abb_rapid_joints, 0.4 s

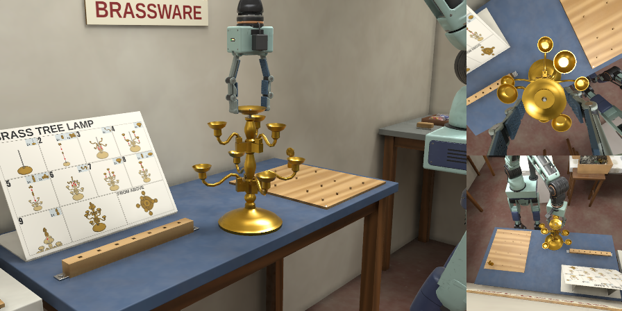R joints -35 30 2 83 -1 67 56, 470 324 299, 0 1 -100, -33 -94 -1, 79. Torso joints 401. Base. Camera -264 1295 460, 61 -76 -23, -78 -63 -1
MoveAbsJ [-34.8,29.9,2.1,82.8,-0.8,67.0,56.2], vmax, fine, tool0;
g_MoveTo 78.7;
Set_torso [400.8];
Set_base [0.0,0.0,0.0];

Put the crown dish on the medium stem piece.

MoveAbsJ [-34.8,30.4,2.1,83.7,-0.8,65.7,56.2], vmax, fine, tool0;
g_MoveTo 68.1;
Set_base [0.0,0.2,0.0];
